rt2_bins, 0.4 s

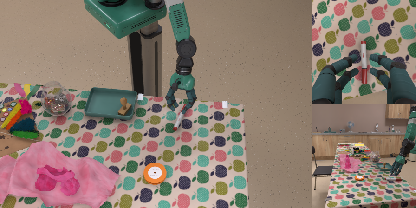R 139 570 64, 28 27 -92, 48 -87 -10, 26, tips 18 -21 147, 18 21 146, -18 21 146, -18 -21 146. Camera 723 1180 1099, -39 -51 -77, -79 61 -1

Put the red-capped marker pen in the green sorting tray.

0 131 132 120 128 128 128 202 128 128 128 128 128 128 128 128 128 128 128 128
